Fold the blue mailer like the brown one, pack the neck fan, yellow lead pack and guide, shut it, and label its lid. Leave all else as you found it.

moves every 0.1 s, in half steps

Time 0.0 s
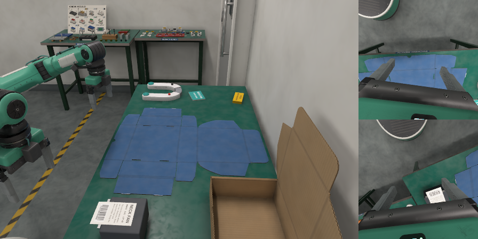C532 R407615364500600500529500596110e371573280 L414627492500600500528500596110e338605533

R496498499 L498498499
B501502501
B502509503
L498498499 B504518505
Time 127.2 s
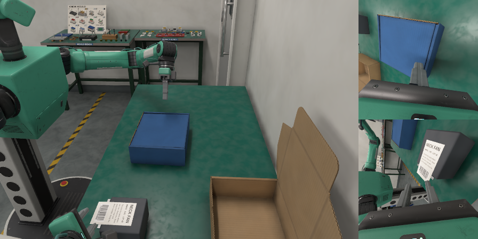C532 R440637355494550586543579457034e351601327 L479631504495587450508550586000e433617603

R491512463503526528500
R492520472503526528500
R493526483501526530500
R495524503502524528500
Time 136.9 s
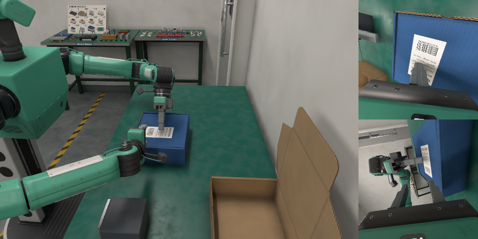C532 R466630437509526596497597474051e383605337 L476645464496587450508550586000e444624575

R506482483 L495518503e497506501
L498504506e500500500
L496492505e501498498
L488480505
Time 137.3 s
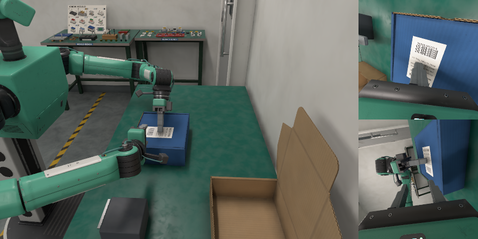C532 R467628435509526596497597474051e382604336 L476646464495586450508550586000e444624575

L462480507
L441492508
L454512506
L480522504
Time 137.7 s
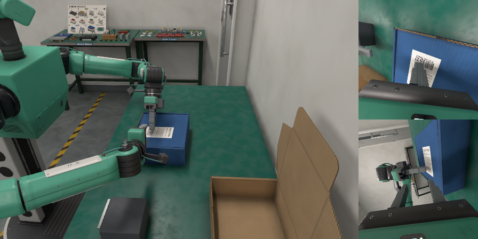C532 R467628435509526596497597474051e382604336 L467645465496587450508550586000e443624578

L493518502
L497500501
L497476501
L500448506500500500514
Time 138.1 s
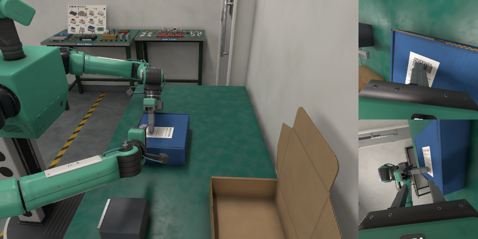C532 R467628435509526596497597474051e382604336 L466646465495587450508550586000e443625578

L515428526500500500500
L528428549500500500530
L537440562e495468534
L540458565500500500516e493474535
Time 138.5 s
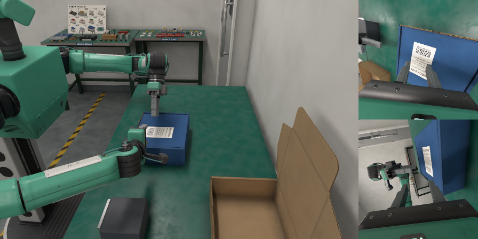C532 R467628435509526596497597474051e382604336 L472632474496587450508550586037e443617583

L533470555
L521478538
L510488522
hold
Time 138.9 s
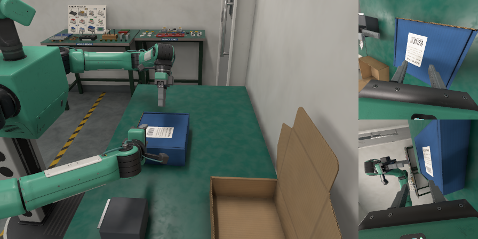C532 R467628435509526596497597474051e382604336 L477627483496587450508550586050e442615587

hold
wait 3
R499498504
hold
hold
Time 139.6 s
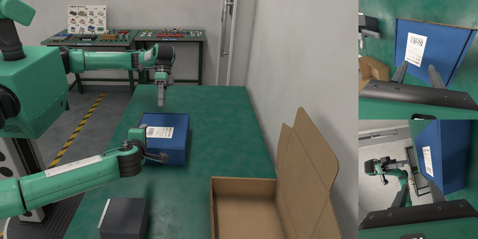C532 R467628435509526596497597474051e382604336 L477627483496587450508550586050e442615588

hold
hold
hold
hold
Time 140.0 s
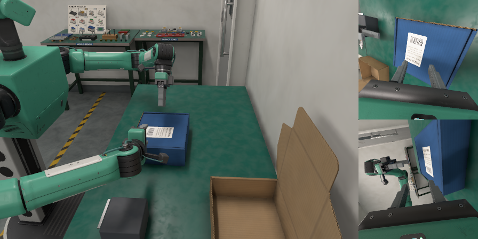C532 R467628435509526596497597474051e382604336 L477627483496587450508550586050e442615587

hold
hold
hold
hold
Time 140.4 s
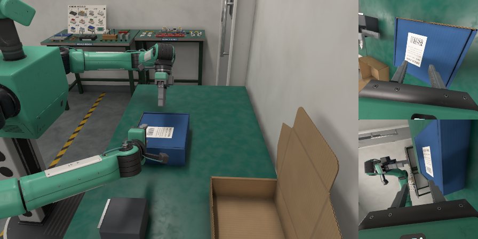C532 R467628435509526596497597474051e382604336 L477627483496587450508550586050e442615587

done
